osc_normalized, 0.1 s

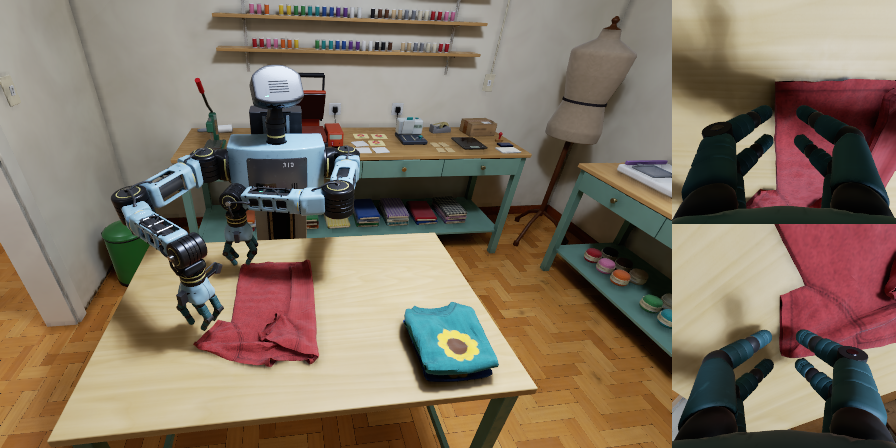R 532 -208 68, 0 0 -100, 54 84 0, 24, tips 19 -20 131, 19 20 131, -19 20 131, -19 -20 131. L 276 -128 68, 0 0 -100, 2 100 0, 24, tips 19 20 131, 19 -20 132, -19 -20 131, -19 20 131. Base. Camera 1242 20 788, -84 14 -53, 14 99 4

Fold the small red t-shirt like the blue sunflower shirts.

[0.000, 0.000, 0.000, 0.002, -0.002, -0.005, 0.57, 0.000, 0.000, 0.000, 0.000, 0.000, 0.000, 0.000, 0.000, 0.000, 0.000, 0.000, 0.000, -0.003, -0.001, -0.001, 0.000, 0.000, 0.000, 0.57, 0.000, 0.000, 0.000, 0.000, 0.000, 0.000, 0.000, 0.000, 0.000, 0.000, 0.000, 0.000, 0.000, 0.000, 0.000]
